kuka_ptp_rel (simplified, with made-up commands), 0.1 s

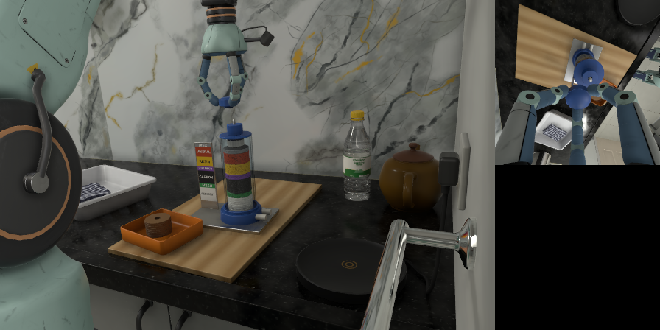R joints 9 26 72 1 75 -160, 550 -87 279, 0 0 -100, -87 50 0, 34, tips 0 -23 146, 22 13 146, -22 13 146. Torso joints 286. Base. Camera -265 -252 369, 95 16 -28, 14 -99 -7

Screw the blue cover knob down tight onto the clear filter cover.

PTP_REL {A1 0.48, A2 -1.42, A3 1.64, A4 0.10, A5 -0.48, A6 -2.35}
GRIP(18.7)
